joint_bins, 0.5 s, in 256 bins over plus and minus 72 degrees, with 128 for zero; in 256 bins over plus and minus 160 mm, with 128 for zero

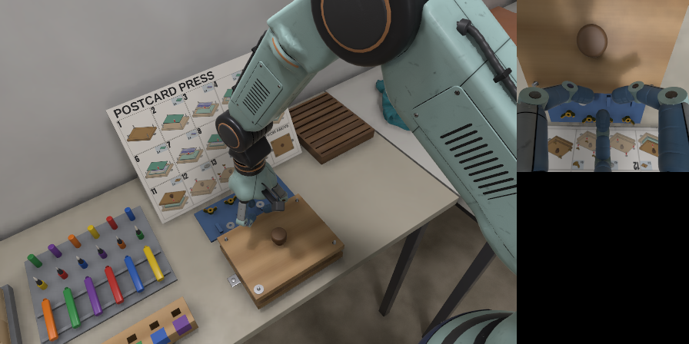R joints -20 42 102 -2 33 -46, 470 181 877, -1 0 -100, 37 93 0, 25, tips 0 -21 133, 18 10 133, -18 10 132. Torso joints 319. Base. Camera 0 334 1559, 63 -22 -75, -42 -90 -8

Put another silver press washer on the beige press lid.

137 143 104 130 137 120 46 128 128 128 128 128 128 128 128 128 128 128 128 128
